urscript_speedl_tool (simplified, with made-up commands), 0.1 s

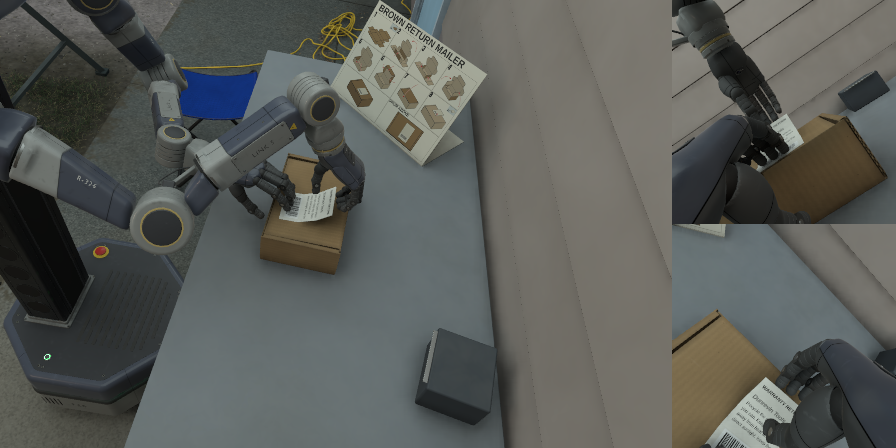R 95 716 654, -25 97 0, 97 25 1, 34, tips 15 22 125, 21 71 126, 4 71 125, -13 71 122, -28 73 110. L -13 787 657, 68 69 -25, -67 72 18, 65, tips 15 -7 124, 21 -86 126, 4 -88 125, -12 -87 122, -27 -90 109. Base. Camera 1663, 12 77 62, 99 -15 0

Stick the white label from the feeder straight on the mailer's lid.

right: speedl(in_tool([0.000, 0.000, 0.000, 0.00, 0.00, 0.00]), a=5)
right: rq_move(164)
right: set_thumb([0.000, 0.000, 0.000])
right: set_index([0.000, 0.000, 0.000])
right: set_middle([0.000, 0.000, 0.000])
right: set_ring([0.000, 0.000, 0.000])
right: set_little([0.000, 0.000, 0.000])
left: speedl(in_tool([0.000, 0.000, 0.000, 0.00, 0.00, 0.00]), a=5)
left: rq_move(121)
left: set_thumb([0.000, 0.000, 0.000])
left: set_index([0.000, 0.000, 0.000])
left: set_middle([0.000, 0.000, 0.000])
left: set_ring([0.000, 0.000, 0.000])
left: set_little([0.000, 0.000, 0.000])
set_base([0.000, 0.000, 0.00])
